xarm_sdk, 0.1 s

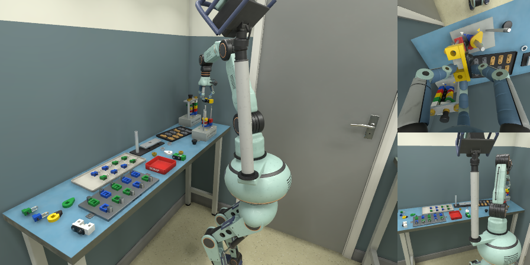R 358 -311 250, -1 0 -100, 74 68 -1, 25, tips 0 -24 147, 19 11 146, -13 7 144. Base. Camera -302 1072 597, 42 -83 -36, -89 -46 3
arm.set_servo_cartesian([357.7, -310.8, 249.7, -179.3, -0.4, 132.5])
arm.set_gripper_position(151)
arm.move_thumb(0.0, -24.5, 146.6)
arm.move_index(19.2, 11.4, 145.6)
arm.move_middle(-13.3, 7.2, 143.7)
base.move(0.0, 0.0, 0.0)

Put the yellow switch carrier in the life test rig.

arm.set_servo_cartesian([357.1, -310.7, 239.7, -178.0, -2.6, 137.4])
arm.set_gripper_position(61)
arm.move_thumb(0.0, -5.5, 137.6)
arm.move_index(7.2, -5.6, 136.6)
arm.move_middle(-6.3, -0.8, 138.7)
base.move(0.0, 0.2, 0.0)
